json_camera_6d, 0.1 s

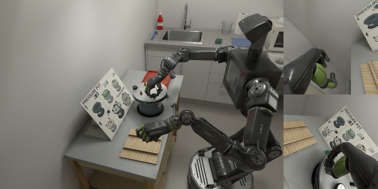R 77 3 1209, 6 81 58, -98 16 -13, 29, tips 14 25 124, 23 68 125, 6 70 125, -10 43 56, -22 42 51. L 15 208 889, -40 77 50, 91 27 31, 24, tips 17 -20 106, 17 -74 108, 6 -44 74, -10 -40 66, -22 -39 59. Base. Camera 910, -5 -81 -59
{"right": {"position": [0.077, 0.003, 1.209], "rotation": [0.194, 0.564, -0.803, -0.979, 0.158, -0.125], "gripper": 0.029, "thumb": [0.014, 0.025, 0.124], "index": [0.023, 0.068, 0.125], "middle": [0.006, 0.070, 0.125], "ring": [-0.010, 0.043, 0.056], "little": [-0.022, 0.042, 0.051]}, "left": {"position": [0.015, 0.208, 0.889], "rotation": [-0.109, -0.578, 0.809, 0.910, 0.269, 0.314], "gripper": 0.024, "thumb": [0.017, -0.020, 0.106], "index": [0.017, -0.074, 0.108], "middle": [0.006, -0.044, 0.074], "ring": [-0.010, -0.040, 0.066], "little": [-0.022, -0.039, 0.059]}, "base": [0.000, 0.000, 0.000]}

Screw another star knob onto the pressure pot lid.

{"right": {"position": [0.080, 0.005, 1.208], "rotation": [0.193, 0.564, -0.803, -0.980, 0.157, -0.125], "gripper": 0.014, "thumb": [0.015, 0.036, 0.122], "index": [0.023, 0.063, 0.124], "middle": [0.006, 0.064, 0.123], "ring": [-0.010, 0.043, 0.056], "little": [-0.021, 0.041, 0.052]}, "left": {"position": [0.015, 0.208, 0.889], "rotation": [-0.109, -0.577, 0.809, 0.910, 0.269, 0.314], "gripper": 0.024, "thumb": [0.016, -0.019, 0.107], "index": [0.017, -0.074, 0.108], "middle": [0.006, -0.044, 0.074], "ring": [-0.010, -0.040, 0.066], "little": [-0.021, -0.039, 0.059]}, "base": [0.000, 0.000, 0.000]}
